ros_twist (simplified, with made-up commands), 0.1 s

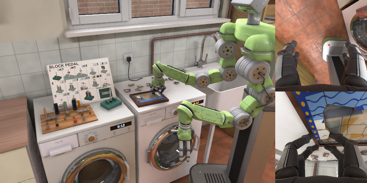R 503 -325 888, 1 -43 -90, 97 24 -10, 40, tips 19 -27 147, 18 29 147, -18 16 144, -18 -15 144. L 380 257 811, 0 0 -100, 0 -100 0, 126, tips 18 74 147, 18 -74 147, -18 -74 147, -18 74 147. Base. Camera 567 1179 1603, 5 -90 -43, -100 -5 -1

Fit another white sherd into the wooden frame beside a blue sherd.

right_twist: {linear: {x: 0.000, y: -0.002, z: 0.016}, angular: {x: 0.00, y: 0.00, z: 0.00}}
right_gripper: {position: 0.045}
right_thumb: {thumb_x: 0.000, thumb_y: -0.020, thumb_z: 0.000}
right_index: {index_x: 0.000, index_y: 0.020, index_z: 0.000}
right_middle: {middle_x: 0.000, middle_y: 0.033, middle_z: 0.005}
right_ring: {ring_x: 0.000, ring_y: -0.034, ring_z: 0.005}
left_twist: {linear: {x: 0.000, y: 0.000, z: 0.000}, angular: {x: 0.00, y: 0.00, z: 0.00}}
left_gripper: {position: 0.126}
left_thumb: {thumb_x: 0.000, thumb_y: 0.000, thumb_z: 0.000}
left_index: {index_x: 0.000, index_y: 0.000, index_z: 0.000}
left_middle: {middle_x: 0.000, middle_y: 0.000, middle_z: 0.000}
left_ring: {ring_x: 0.000, ring_y: 0.000, ring_z: 0.000}
cmd_vel: {linear: {x: 0.000, y: 0.000}, angular: {z: 0.00}}
